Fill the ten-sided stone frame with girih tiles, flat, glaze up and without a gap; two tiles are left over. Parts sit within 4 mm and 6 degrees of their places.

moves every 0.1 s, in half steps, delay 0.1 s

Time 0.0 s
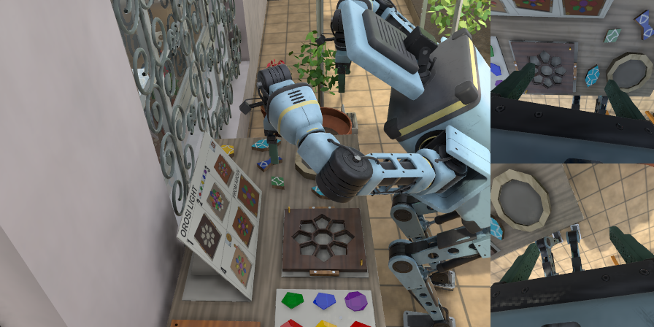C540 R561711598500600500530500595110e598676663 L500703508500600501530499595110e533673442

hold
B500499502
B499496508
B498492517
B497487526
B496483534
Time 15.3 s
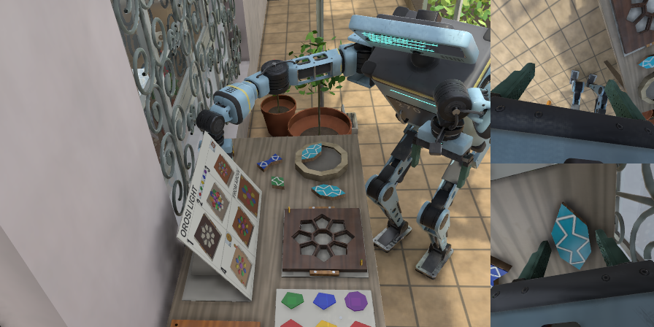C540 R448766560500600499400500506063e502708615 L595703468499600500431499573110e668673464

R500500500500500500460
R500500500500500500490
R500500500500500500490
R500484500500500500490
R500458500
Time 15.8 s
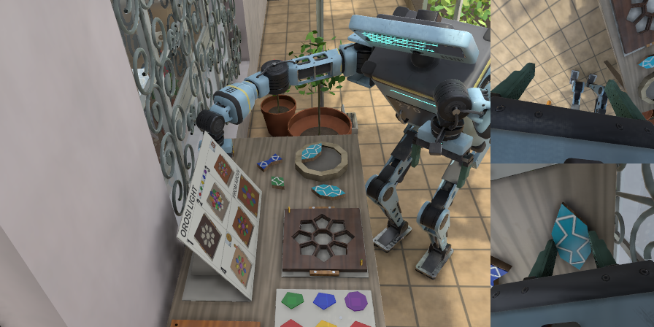C540 R448766560500600500400500506050e502708615 L595703468499600500431499573110e668673464

R512434501500496500500
R534422501500490500500
R559430502500486500500
R579456506500486500500e495474567
R591478509500486500500e496482567
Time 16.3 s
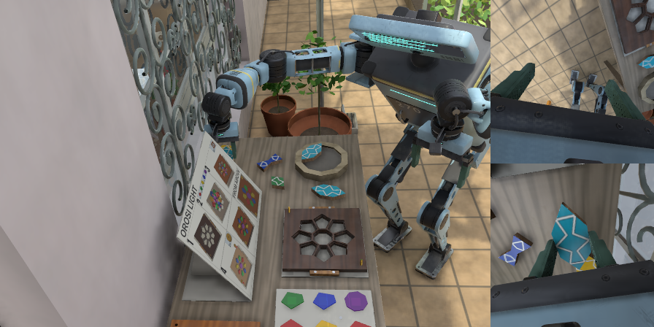C540 R459749561499600500400499497050e501700627 L595703468499600500431499573110e668673464

R599492510500486498500
R603498508500486498500
R603500508500486498500
R603500508502486498500
R603500508502484498500e502498524
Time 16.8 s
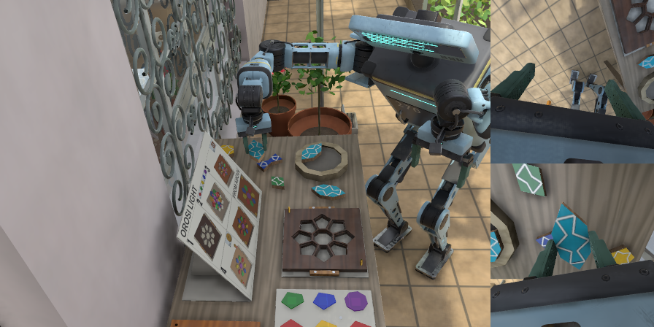C540 R487748564499600500401499484050e502700640 L595703468499600500431499573110e668673464

R603500508500484498500e502496522
R603498508500486498500e502496516
R605500508500486498500e502494502
R603498508500486498500
R605500508500486498500
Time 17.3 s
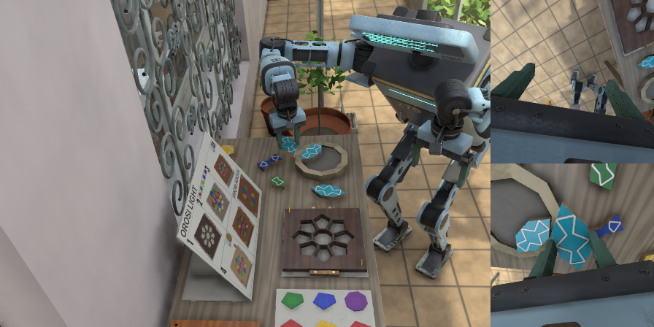C540 R515748567499600500405499470050e502698643 L595702468499600500431499573110e668672464

R605502508500486498500
R603504506500484498500e497492472
R603510508502484498500e498488460
R589520507502486500500
R561530504500490500500
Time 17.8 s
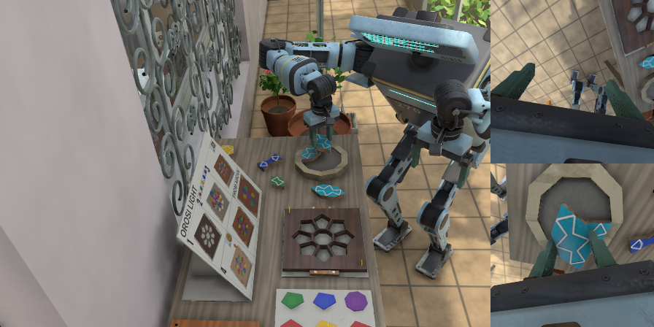C540 R542750569499600500410499457050e501697635 L595703468499600500431499573110e668673464

R532534503500494498500
R512524501
R502512500
hold
hold
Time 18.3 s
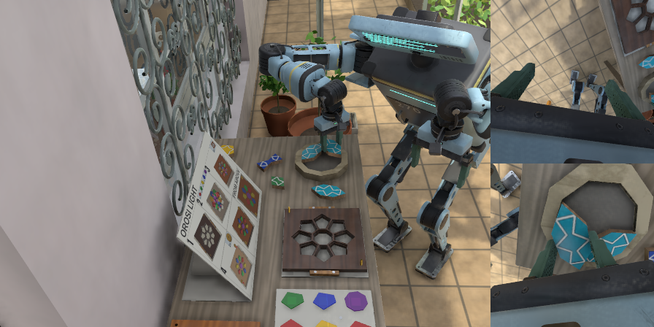C540 R546756570500600500411500455050e501700633 L595703468499600500431499573110e668673464

R500500500
hold
R500502500
R500506500
R500508502
R500508502
R500506500
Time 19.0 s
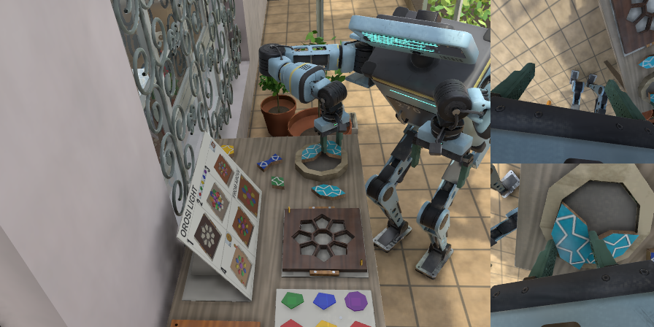C540 R546757570500600500411500455050e501701633 L595703468499600500431499573110e668673464

R500508500500498500500
R500512500
R500518500
R500518502
R502514502
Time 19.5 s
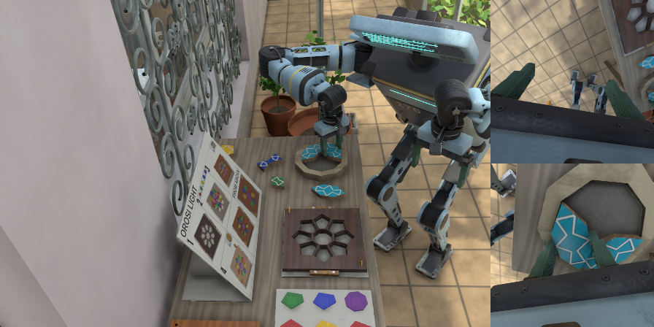C540 R546762570500600500411500454050e501703633 L595703468499600500431499573110e668673464

R502508502
hold
hold
R500502500500500498511
hold
hold
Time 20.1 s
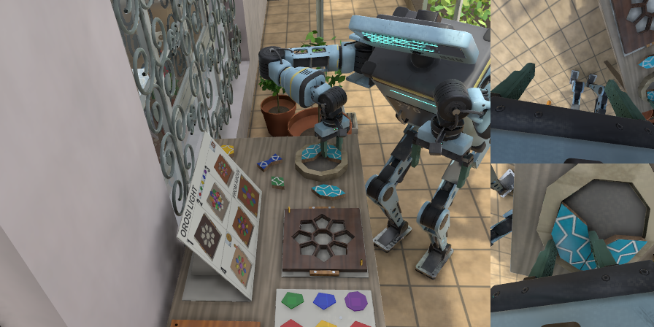C540 R546762570500600500411500454053e501704633 L595703468499600500431499573110e668673464

hold
R500490500498498500500
R500466498498494500500
R496452484500486500510
R492454459502476500500
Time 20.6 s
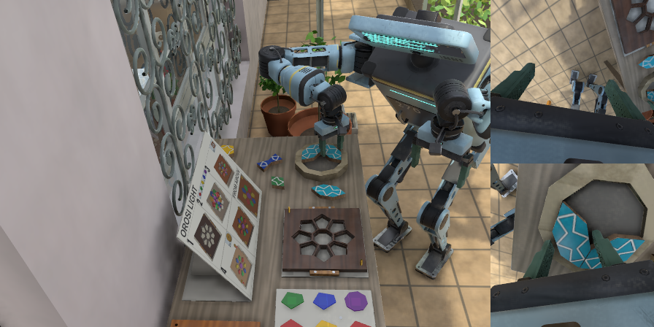C540 R546758570500600499413500451061e501701632 L595703468499600500431499573110e668673464

R488464435500468500500e506476443
R485478425500466500500e508484437
R484490421500466500500e508494437
R484498419500466500500
R484502417500466500500
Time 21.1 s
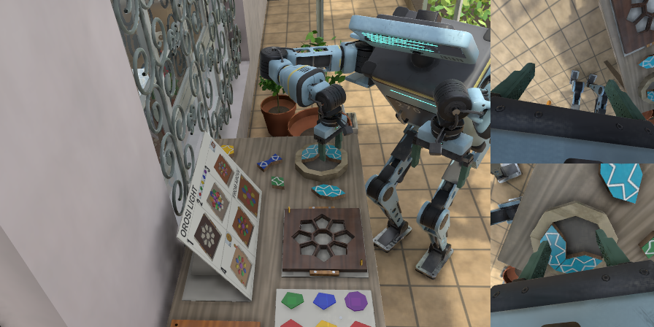C540 R543751551500600500431501427071e503698616 L595703468499600500431499573110e668673464

R484506419498466500500
R485514425498466500500
R485528429498468500500
R488540443500472500500
R493546469500480502500e508518477
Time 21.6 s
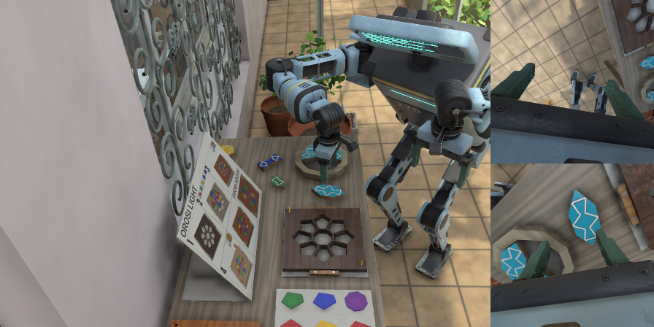C540 R539754532501600500455501411071e506701603 L595703468499600500431499573110e668673464

R497538488498488502500e503512492
hold
R500504500
hold
hold
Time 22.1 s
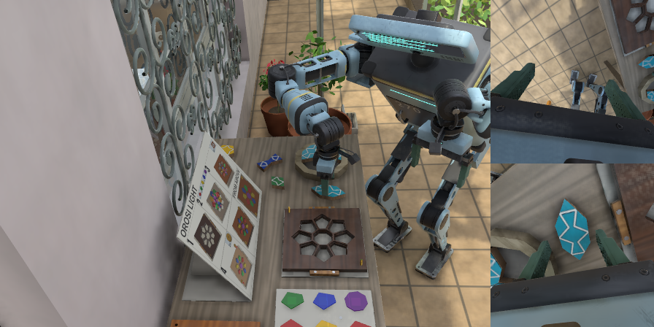C540 R538761527500600500465500406071e508704599 L595703468499600500431499573110e668673464

R500516498
R502530496
R502530496
R500520498
R500510500
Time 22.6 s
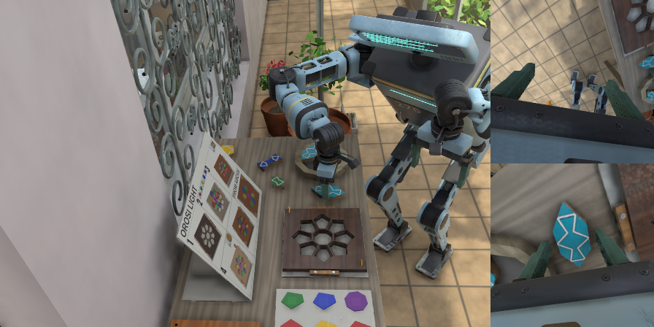C540 R538766526500600500465500406071e508707598 L595703468499600500431499573110e668673464

hold
hold
R500500500500500500460
R500500500500500500460
R500500500500500500460
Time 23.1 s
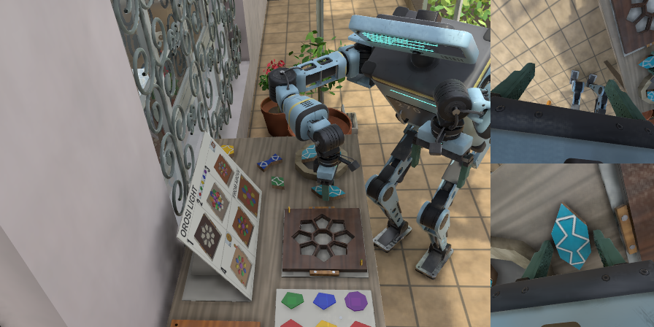C540 R538767526500600500465500406050e508707598 L595703468499600500431499573110e668673464

R500500500500500500460
R500500500500500500490
R500500500500500500490
R500488500500500500490
R500464500
R497442512500502500500
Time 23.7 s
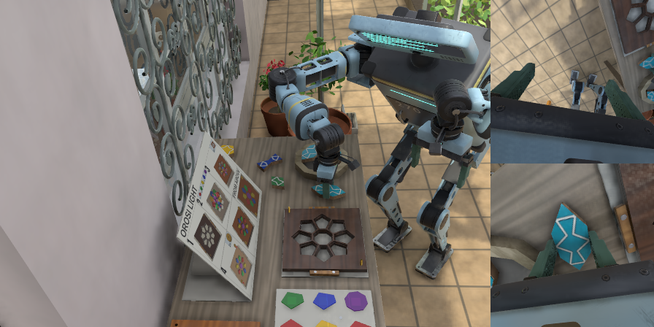C540 R538764526500600500465500406050e508706598 L595703468499600500431499573110e668673464

R493432533500504500500e489458531
R489442555500506500500
R485464576500508500500
R482486586502508500500
R483500590502506500500
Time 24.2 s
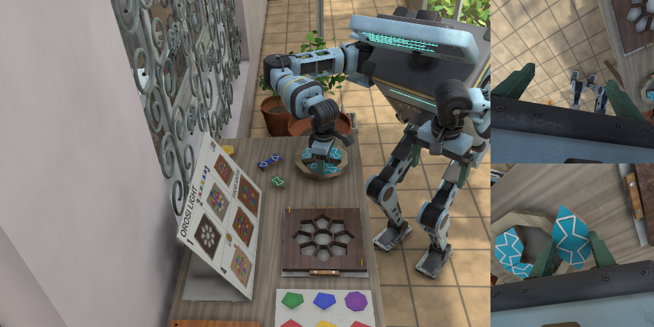C540 R535752543500600500459500409050e503699614 L595703468499600500431499573110e668673464

R486510578502506500500
R489518555
R495520533500502500500
R497516512500502500500
R500510502
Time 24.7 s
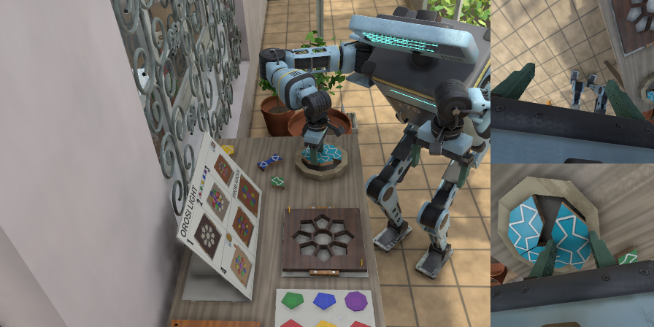C540 R532756556500600500456500410050e501702627 L595703468499600500431499573110e668673464

hold
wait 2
R500502498
R500504498
R500506498
R500506500
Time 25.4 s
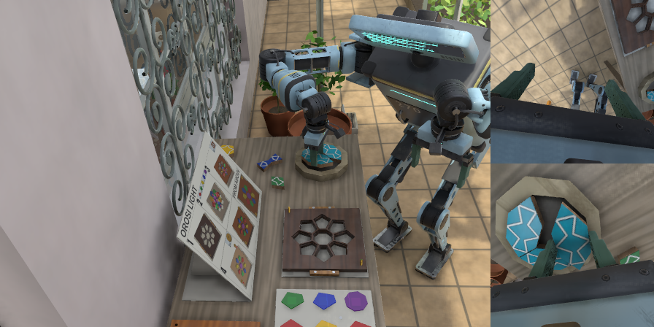C540 R532757556500600500456500410050e501703627 L595703468499600500431499573110e668673464

R500508500e500496500
R500510500
R500514500
R500518500
R500516500
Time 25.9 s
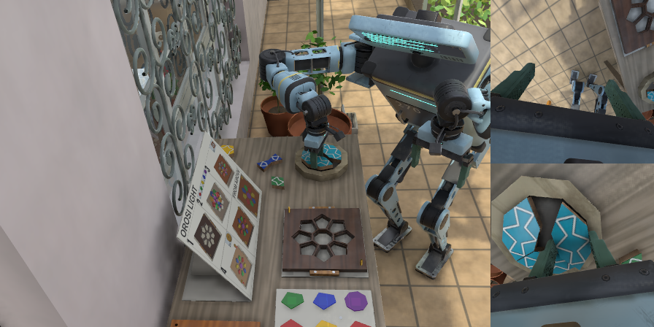C540 R532760556500600500456500410050e501703627 L595703468499600500431499573110e668673464

R498510498500502500500
hold
hold
hold
R500502500500500500511
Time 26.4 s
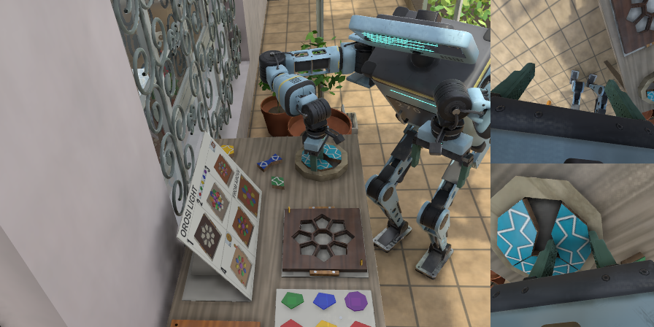C540 R532762555500600500455500411050e501705627 L595703468499600500431499573110e668673464

hold
R500500500
hold
R498486500500502500500
R496462500500506500500
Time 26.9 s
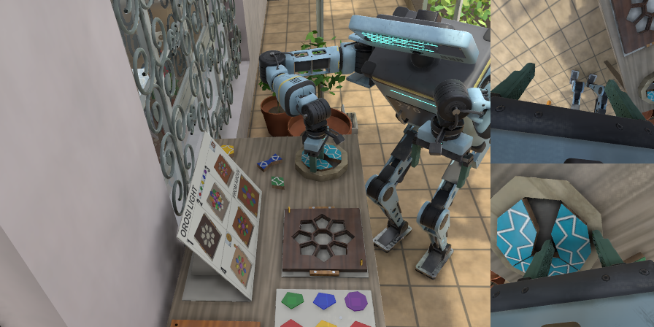C540 R532761555500600500455500411061e501704627 L595703468499600500431499573110e668673464

R477448508500512500540
R446452519500520500540
R420466526500528500538
R409484531502530500500e501494552
R405496533502528502500e503496548
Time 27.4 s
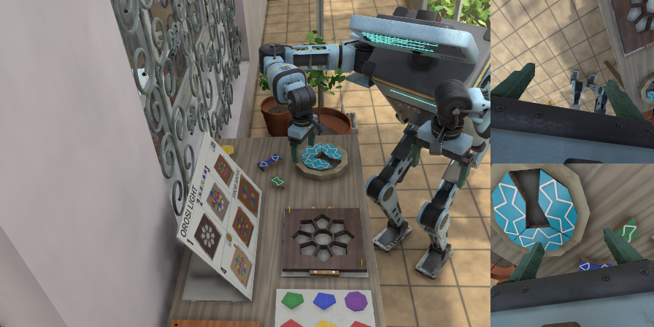C540 R516751561500600500438500422103e501701637 L595703468499600500431499573110e668673464

R407502533500528502500e504498540
R409512531500528502500
R413526531500530502500
R434538523500524500500
R463546514500516500500
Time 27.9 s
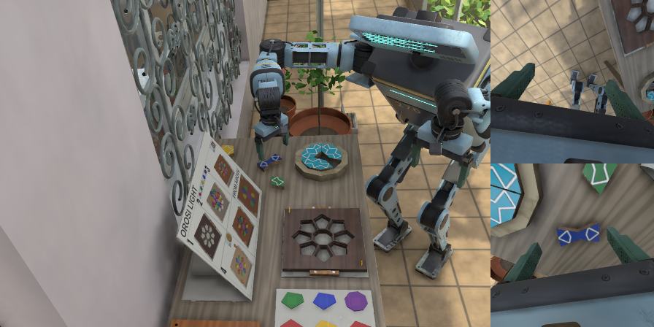C540 R493756568500600500420500441102e502703646 L595703468499600500431499573110e668673464

R486538505500510502500
R496520500
hold
hold
hold
R502512500
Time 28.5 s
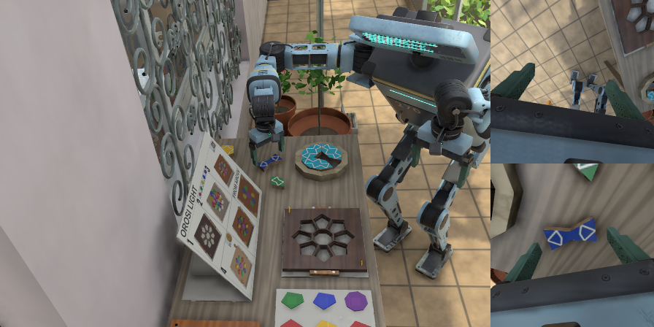C540 R491761569499600500417500444102e502705646 L595703468499600500431499573110e668673464

R504526502
R504528502
R502520500
R500510500
hold
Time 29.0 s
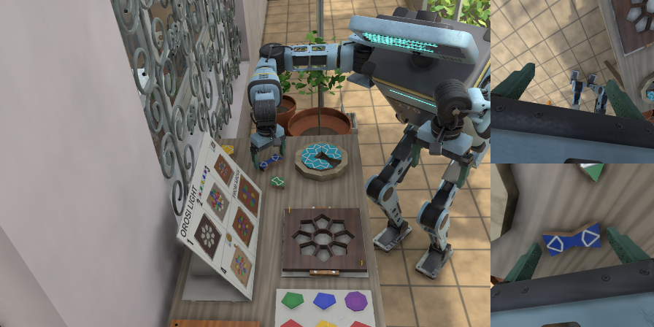C540 R492766569499600500417500444102e502707646 L595703468499600500431499573110e668673464

hold
R500500500500498500460
R500500500500498500460
R500500500500500500460
R500500500500500500460
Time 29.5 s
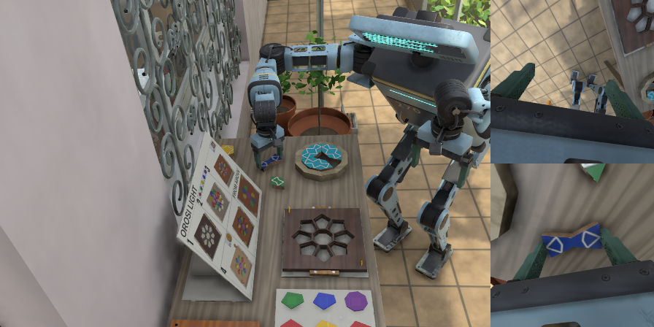C540 R492766569499600500417500444082e502707646 L595703468499600500431499573110e668673464

R500496500500502500490
R500474500500504500490
R502450498500508500490e500478500
R508444497500518500500e500476498
R518450496500530500500e500480498
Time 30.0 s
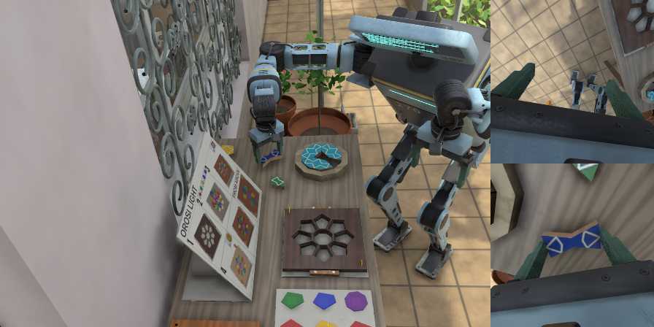C540 R492759569499600500415499448082e502705646 L595703468499600500431499573110e668673464

R532458495500536500500e502480498
R541468492500538500500
R547480489498538500500
R551490491500536498500
R551490489500536498500
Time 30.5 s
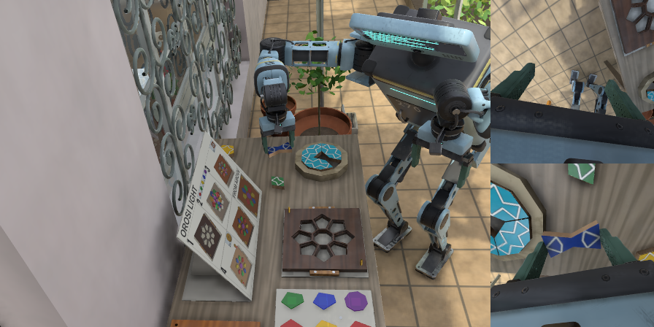C540 R502751567499600500402499480082e502701645 L595703468499600500431499573110e668672464

R551494491500536500500
R551498491500536500500
R553500491500536500500e498490482
R553500489500538500500
R553498491500538498500
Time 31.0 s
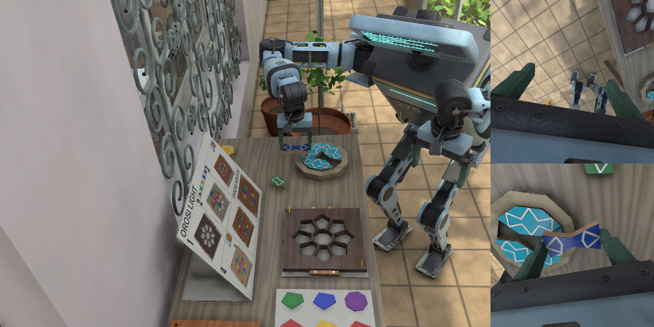C540 R517750565499600500401499514082e502699641 L595703468499600500431499573110e668673464

R553498491498536498500
R553502491498536500500
R553502489500538500500
R553502489500538498500
R553506491500536498500e501488470
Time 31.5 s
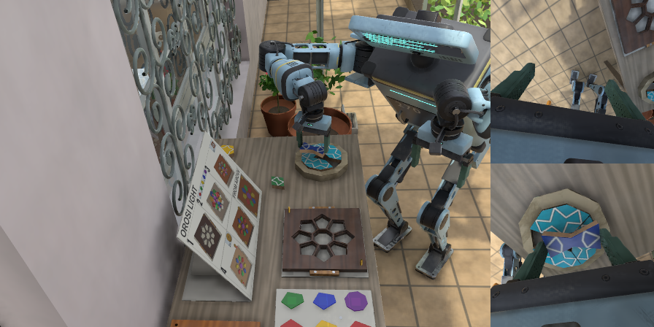C540 R533750562500600500414500551082e501698633 L595703468499600500431499573110e668673464

R549510491500534500500
R535516493500530500500
R524520496500522500500
R510518499500512498500
R502512500
